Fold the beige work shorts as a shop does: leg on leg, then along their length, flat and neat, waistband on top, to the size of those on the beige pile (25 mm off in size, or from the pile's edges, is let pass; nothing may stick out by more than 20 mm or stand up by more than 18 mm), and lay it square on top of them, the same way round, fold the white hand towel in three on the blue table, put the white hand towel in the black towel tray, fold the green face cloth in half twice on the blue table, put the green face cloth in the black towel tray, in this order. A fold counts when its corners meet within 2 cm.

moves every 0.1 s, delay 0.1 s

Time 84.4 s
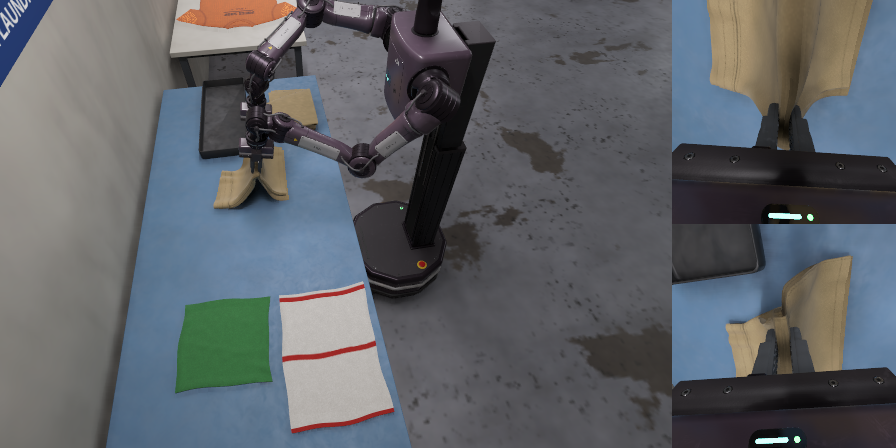C553 R421740538482598498598518513013e477650595 L427740490481598498597519513011e521720482

R497478500499499505500 L497478499499500505500
R496477500499499506500 L497476499499500505500
R495476500499500506500 L497476499499499505500
R496476499499500506500 L496475499499499506500
R496476499500499506500 L496475498499499506500
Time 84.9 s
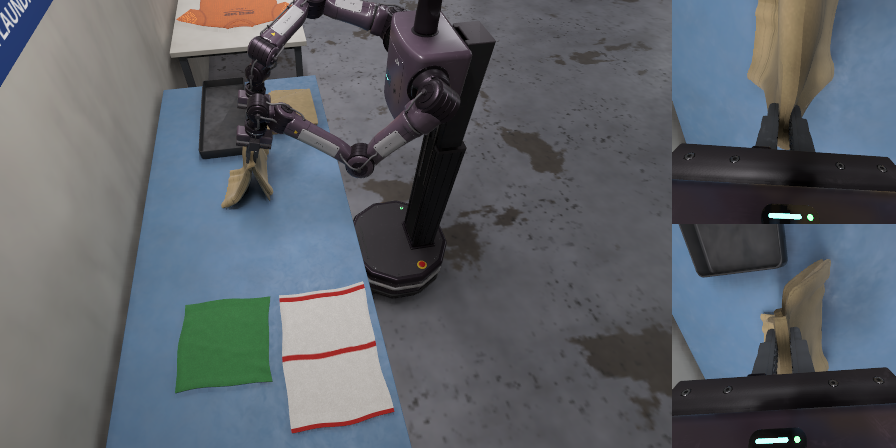C553 R418729538473596496595527513013e479644600 L425729490473596496595527513011e519718481

R495475499500499506500 L496475498499499505500
R494475499499500505500 L496475498499499505500
R494475499499500505500 L495475499499499506500
R494476499499499505500e504488499 L495476499499500506500
R494476499499499505500e504489499 L495476499499500505500
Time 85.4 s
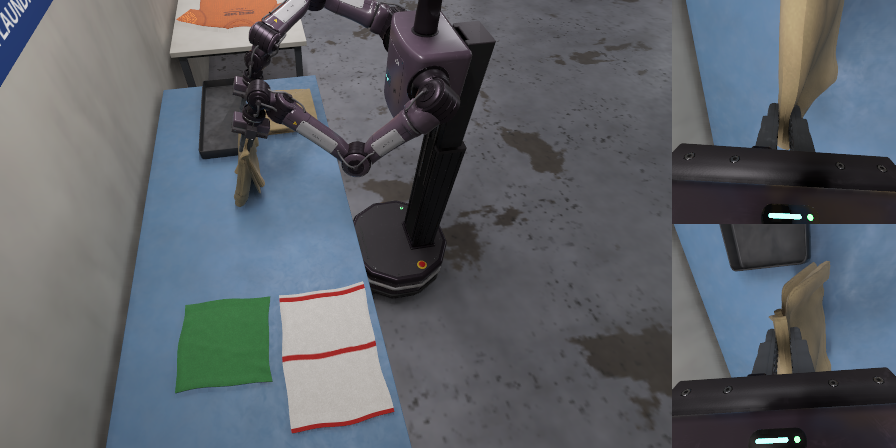C553 R414715537462592494591538514013e481639602 L421715489462592494591538515011e516715479

R494477499500499505500 L495478498499499505500
R494480499500500505500 L495479498499499505500
R494481499499500505500 L495480498499500504500
R495482499499500504500 L495482499499500504500
R496484499500499504500 L496485499500499504500
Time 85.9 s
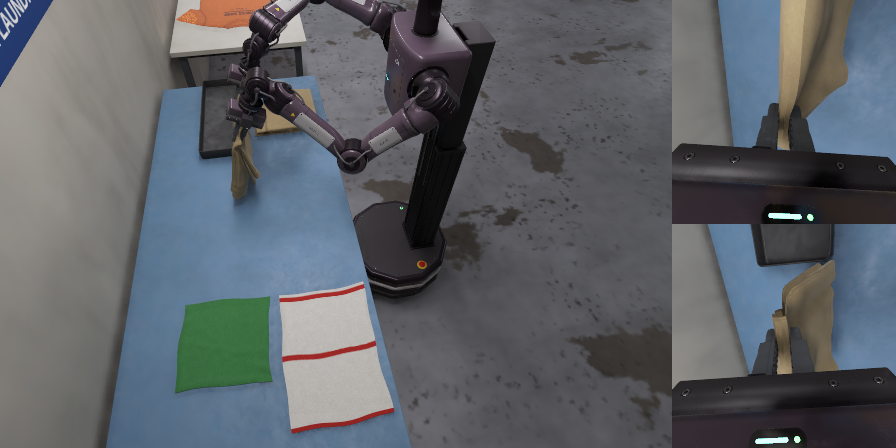C553 R410704536454589492587546514013e483634603 L418703488455589492588546515011e512711478

R497486500500499504500 L497486499500499503500
R498488500 L498488499499500503500
R499493500
L501497499
R501499500500500501500
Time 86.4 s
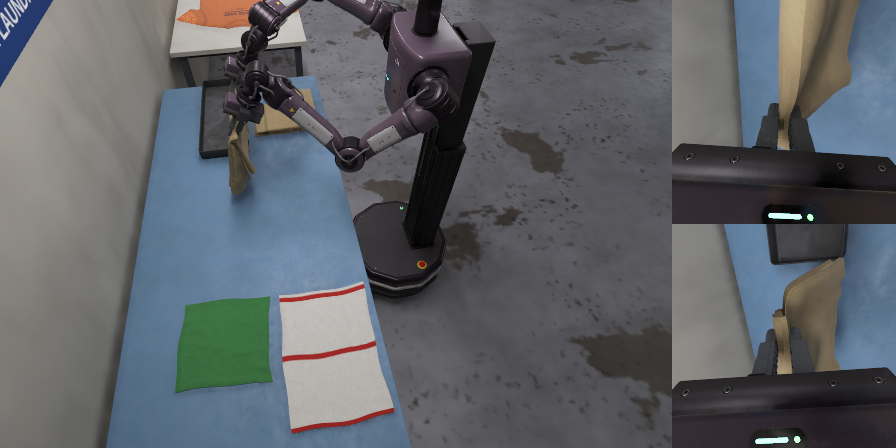C553 R408698536451587491585550515013e484632603 L416698488451587492585550515011e511708478

R502499500
L502499500
hold
hold
hold
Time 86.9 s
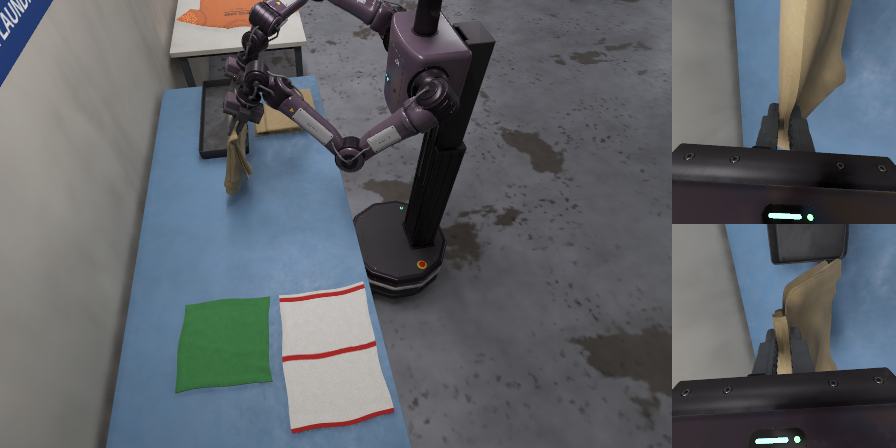C553 R408698536450586491585550515013e484632603 L416698488451587492585550515011e511708478

hold
hold
hold
hold
hold
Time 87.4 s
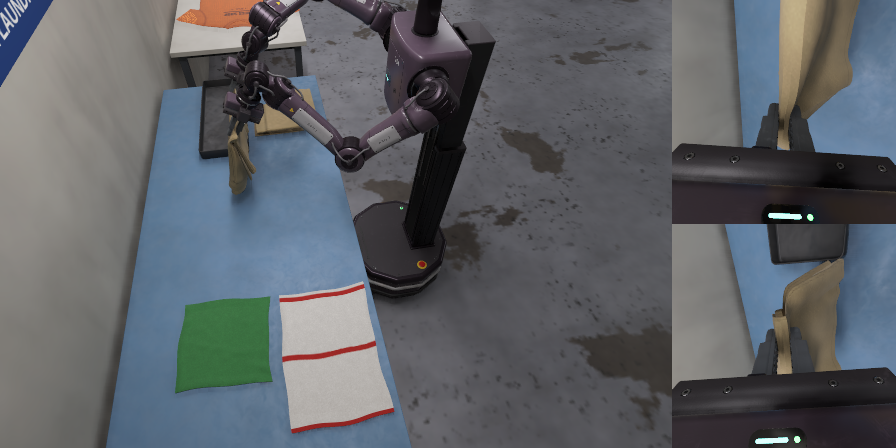C553 R408698536450586491585550515013e484632603 L416698488451587492585550515011e511708478

hold
hold
hold
hold
hold
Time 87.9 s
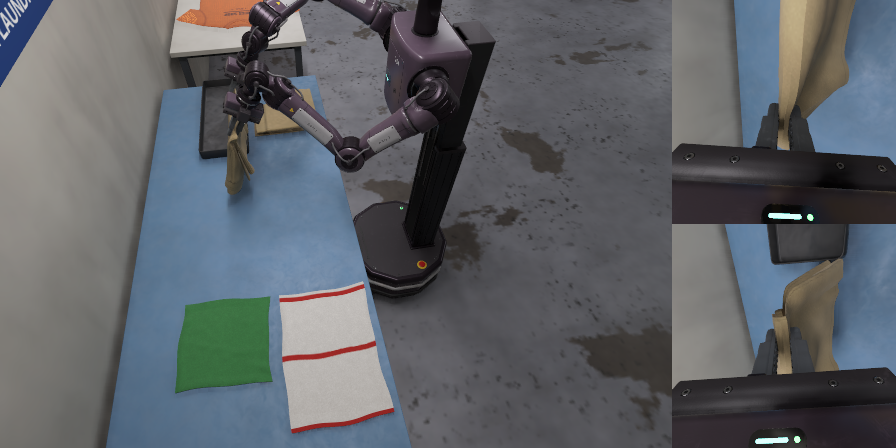C553 R408698536450586491585550515013e484632603 L416698488451587492585550515011e511708478

hold
hold
hold
hold
hold
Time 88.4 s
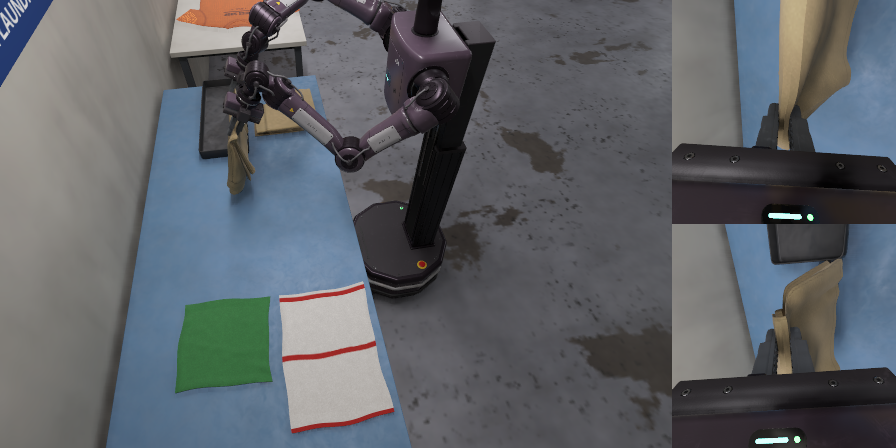C553 R408698536450586491585550515013e484632603 L416698488451587492585550515011e511708478

hold
hold
hold
hold
hold
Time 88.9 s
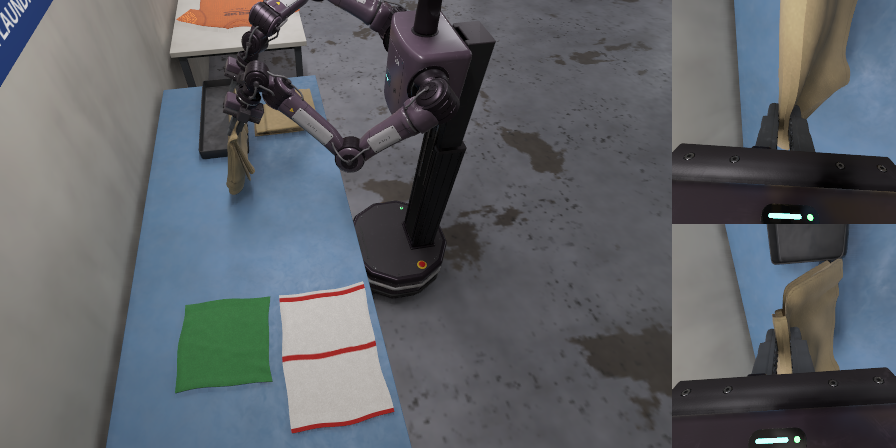C553 R408698536450586491585550515013e484632603 L416698488451587492585550515011e511708478

hold
hold
B500498500
B500492500
B499483500
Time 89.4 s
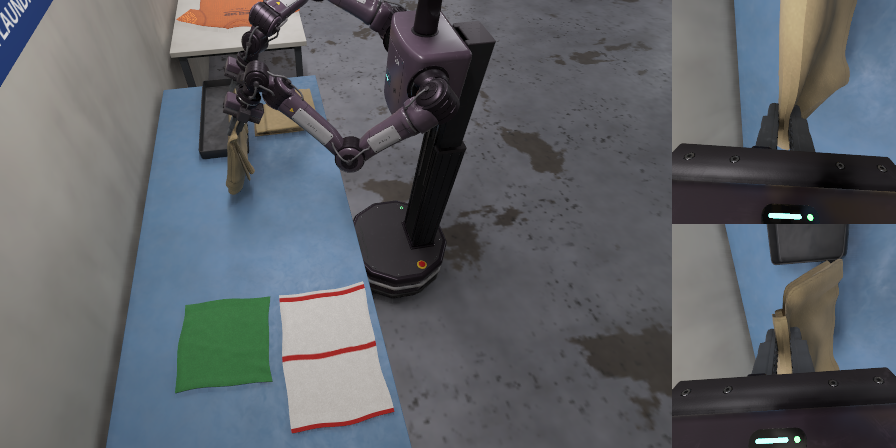C553 R408698536450586491585550515013e484632604 L416698488451587492585550515011e511708478

B498474501
B498467501
B498460500
R501499502 B497453500
B497448502
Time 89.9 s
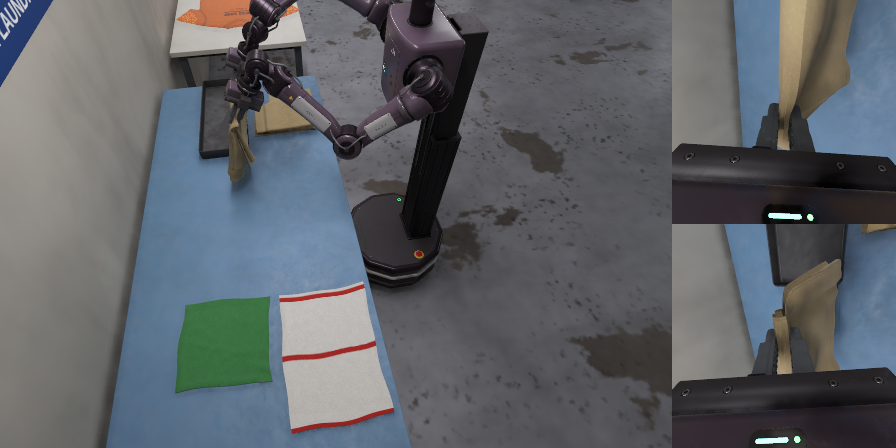C553 R406698553450586491585550515013e482632619 L414698506451587492585550515011e509708493

B497444502
B497441501
B497439501
B497438501
B496438501
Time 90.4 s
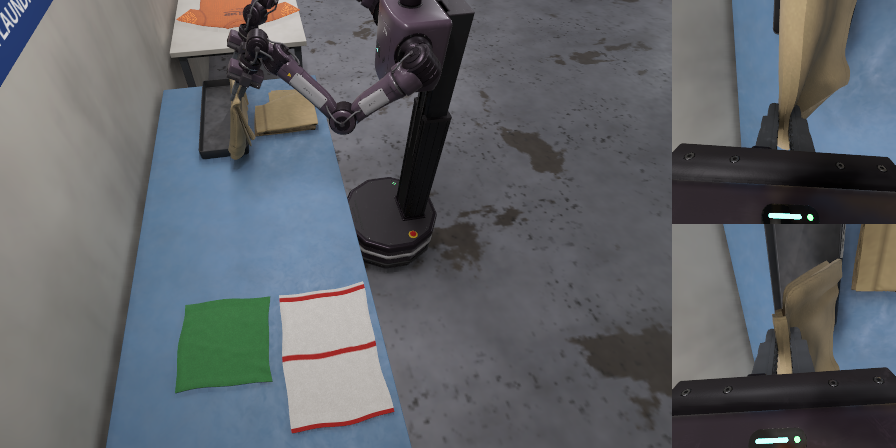C553 R402698584450586491585550516013e477632649 L410698537451587491585550515011e505708524

B496439501
B497441501
B497445502
B497450501
B498455501
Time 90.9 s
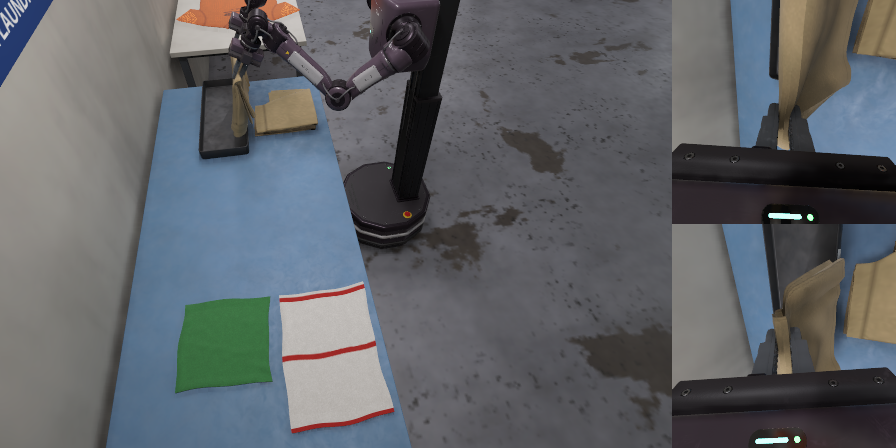C553 R397698617451586490585550516013e473632682 L406698569451587491585550516011e501708556

B498461501
B498468501
B498476500
B499484500
B500492500
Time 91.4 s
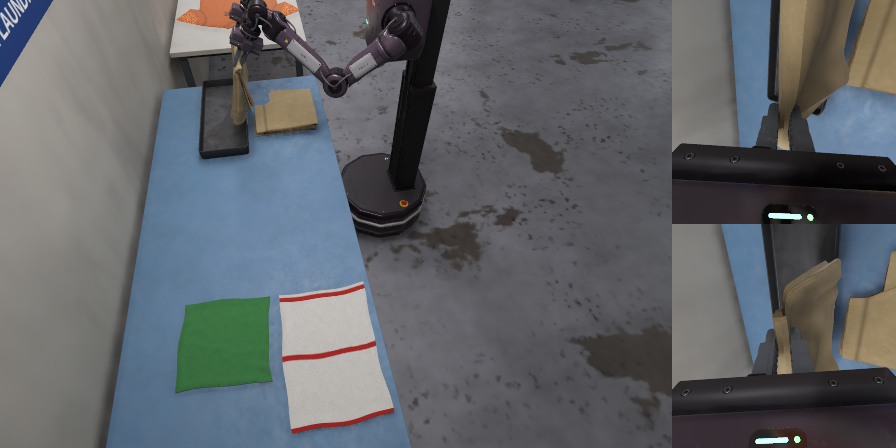C553 R395698634451586490585550516013e470632701 L404698587451587491585550516011e499708576

hold
hold
hold
hold
hold
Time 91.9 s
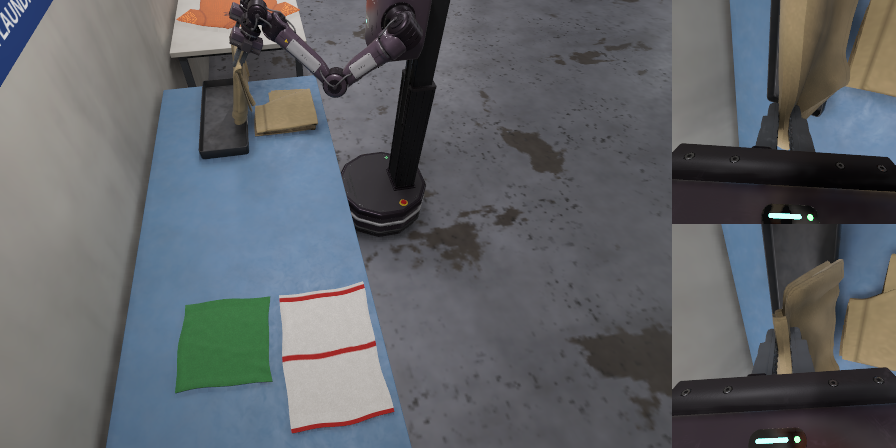C553 R395698634451586491585550516013e470632703 L404698587451587491585550516011e499708578

hold
hold
hold
hold
L502499500
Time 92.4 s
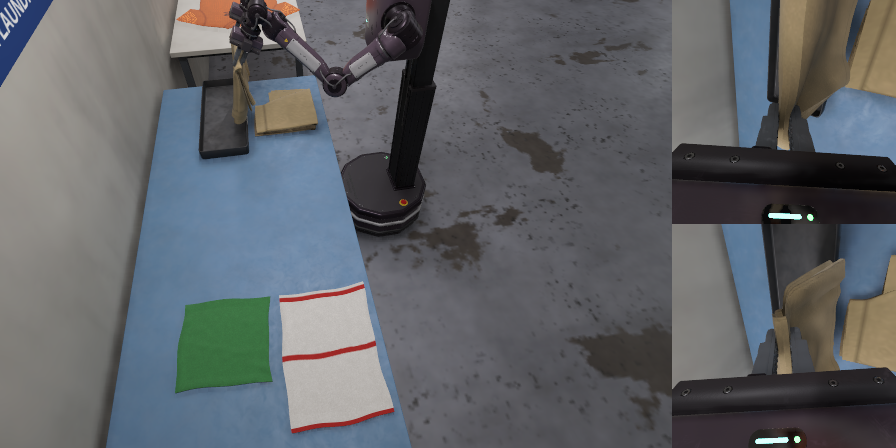C553 R395698635451586491585550516013e470632703 L404698587451587491585550516011e499708578

hold
hold
hold
hold
hold
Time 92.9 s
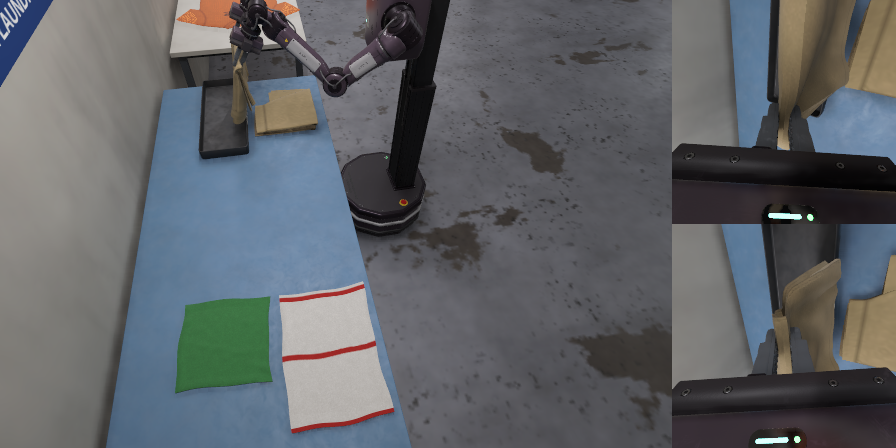C553 R395698635451586491585550516013e470632703 L404698587451587491585550516011e499708578

hold
hold
hold
hold
hold
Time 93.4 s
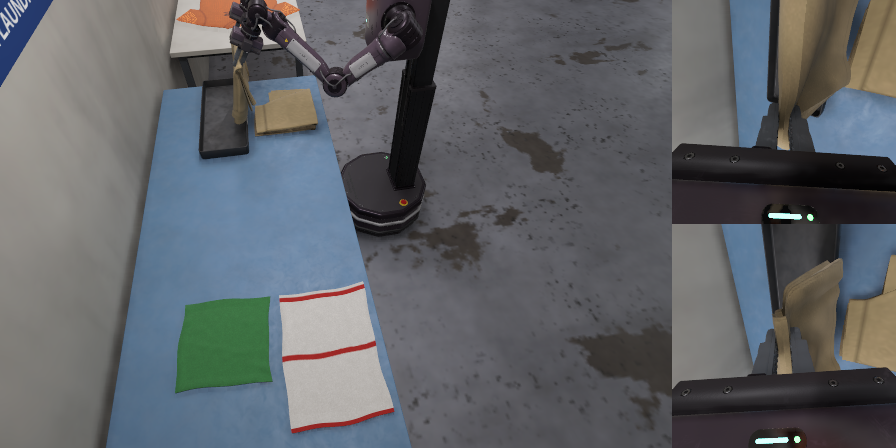C553 R395698635451586491585550516013e470632703 L404698587451587491585550516011e499708578

hold
hold
hold
hold
R496499500 L496499499
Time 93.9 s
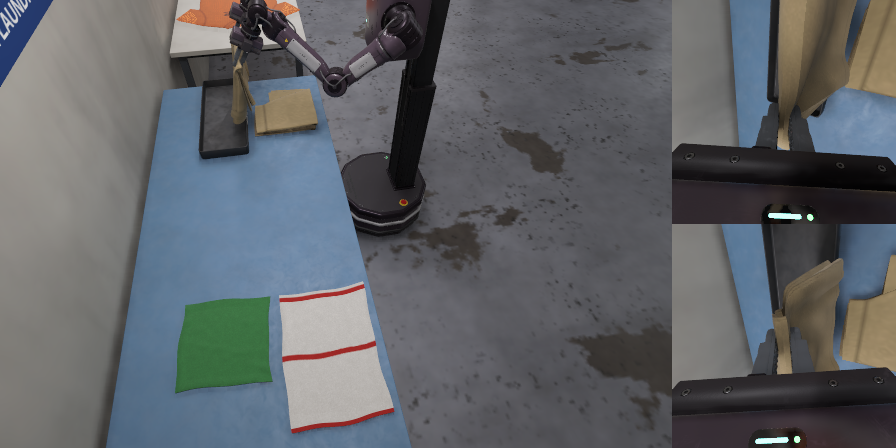C553 R395698635451586491585550516013e470632703 L404698587451587491585550516011e499708578

R491499499500500501500 L491499499
R488500499 L488499499500500501500
R488500499 L488500499
R488499499500500501500 L488500499
R488499499 L488499499499500502500
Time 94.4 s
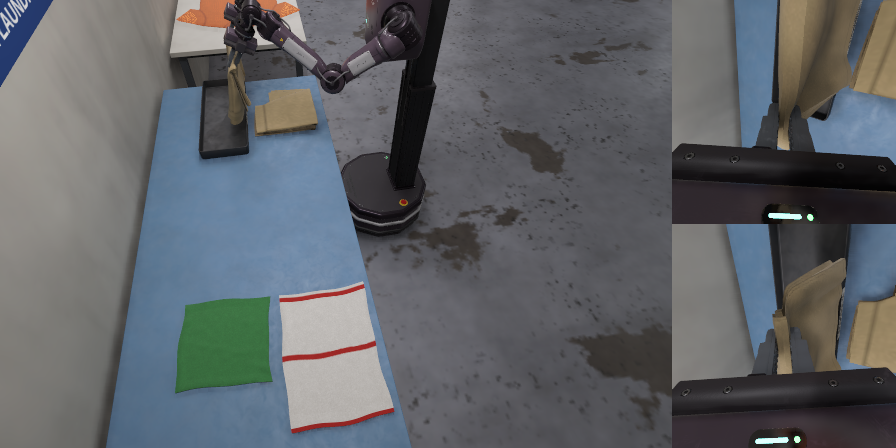C553 R389699634450586491585551516013e469633700 L397699587451587491585550516011e497706579

R488501498500500501500 L489500498
R488502498500501502500 L488501498
R488502498 L488501498500500502500
R488501499 L488502498
R489502498 L488502498
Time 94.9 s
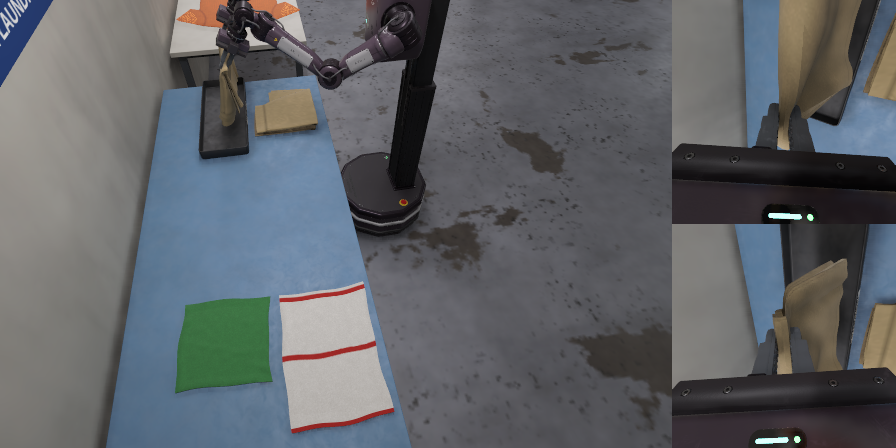C553 R381700633449585491584552516013e468635695 L390700586449585490584552516011e494702581

R489503498499500501500 L489502498500500501500
R488504498499500502500 L488504498500500502500
R487506498500500502500 L487506498
R486509497 L487509497
R487511497500500502500 L487510496500500502500
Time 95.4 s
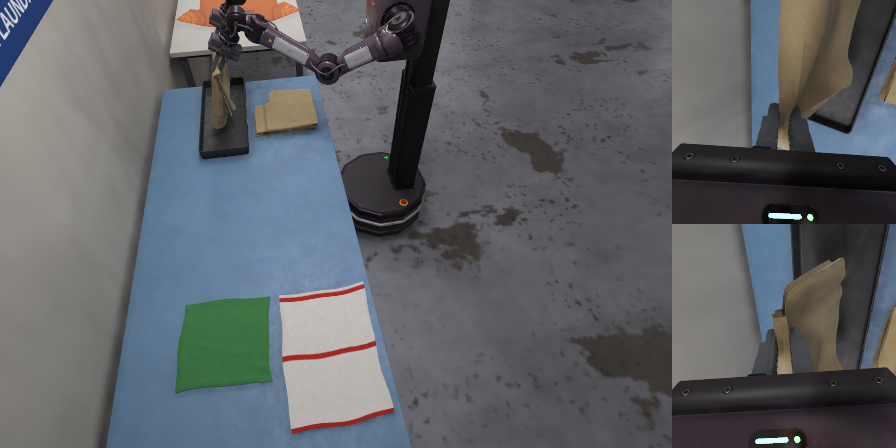C553 R373703632447584490583554515013e466639689 L382704585447585490583553516011e492698583

R489512498 L488511497
R491512499 L491512498499500502500
R495512500500500502500 L495512499
R499512500 L499513499500500502500
R503513501499500502500 L503513500500500502500
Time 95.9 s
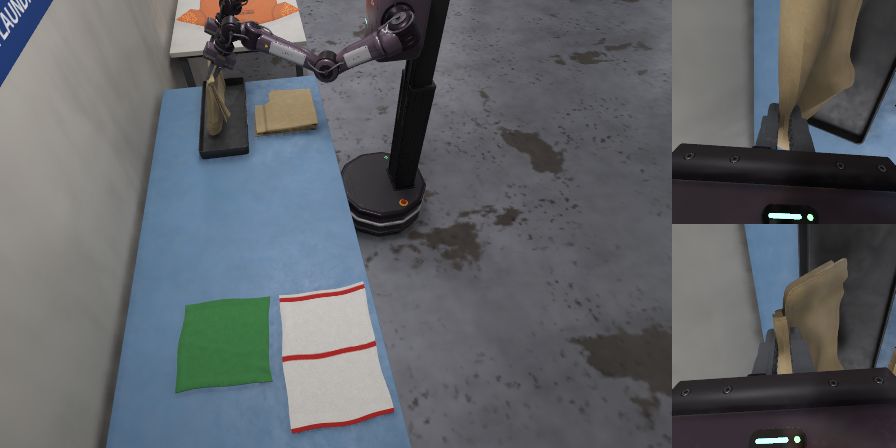C553 R367711631445583491582556515013e465646683 L376711584445583490582555516011e491696584

R507514501499500502500 L506513501499500502500
R511514503500500502500 L510514501499500502500
R513514503500500502500e499502510 L512514502500500502500
R514514503499500502500 L514514502500500502500
R515513503499500502500 L515513502499500502500
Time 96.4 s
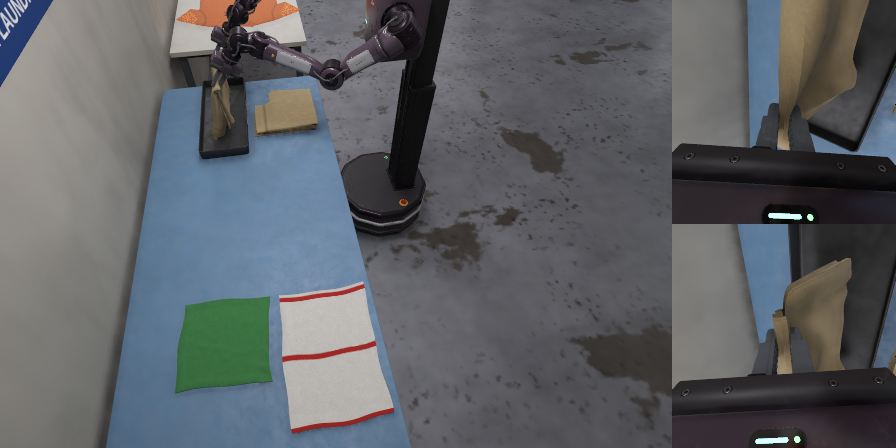C553 R370719631443581490580558515013e464647689 L379719584443581490580558515011e496704584

R515512503 L515512502499500502500
R514509502500500502500 L514509502500500502500
R515507503500500503500 L515507502500500502500
R516506503500500503500 L516506502499500502500
R517505503499500502500 L517506502499500503500
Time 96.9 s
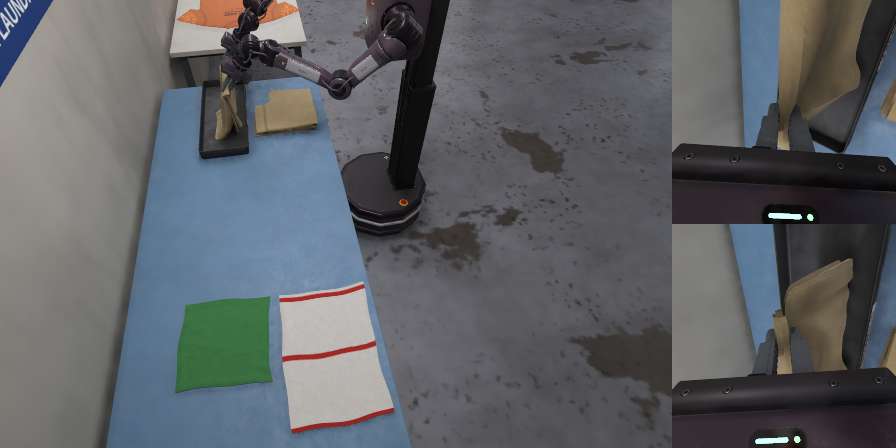C553 R378725633439578489577562514013e464648697 L387725586439579489577562514011e503714583

R518504503499500502500 L517505503500500503500
R518504503500500503500 L517504503500500503500
R517504503500500503500 L517504502499500502500
R517505503500500502500 L517505502499500502500
R517505503500500502500e501501506 L517504502499500503500
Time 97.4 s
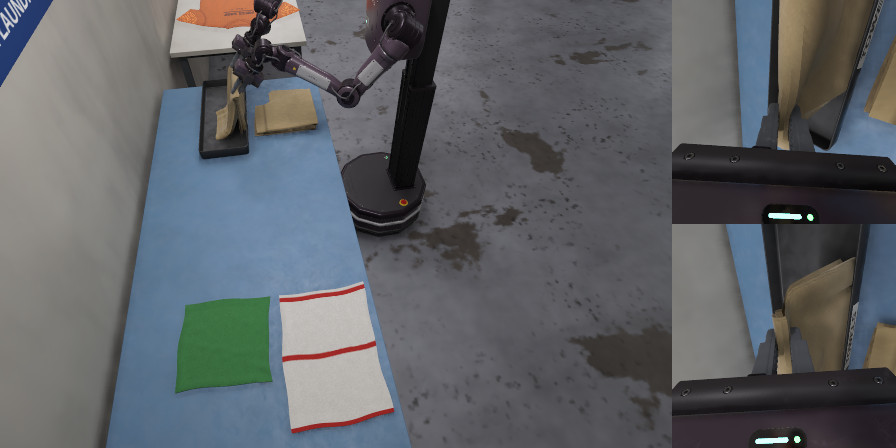C553 R387728635435575488574566514013e464648705 L396728587435575488574566514011e512722580

R517505504499500503500e501499506 L516504503500500503500
R516504503499500503500 L516504503500500502500
R515504503500500502500 L516505503499500502500
R515505503500500502500 L515505502499500503500e513507490
R515505502500500503500 L514504502500500503500
